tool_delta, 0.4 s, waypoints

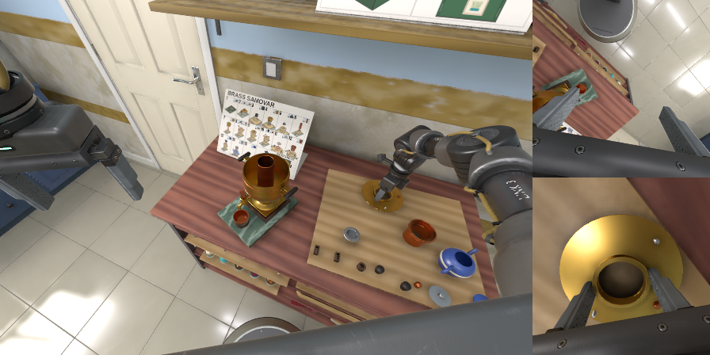R 481 702 507, 0 100 0, 77 0 64, 73. L -242 236 167, 0 100 0, -99 0 -13, 110. Camera 1538, 0 77 64, 100 0 0

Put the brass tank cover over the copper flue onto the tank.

R494437412499500549489 L500500500
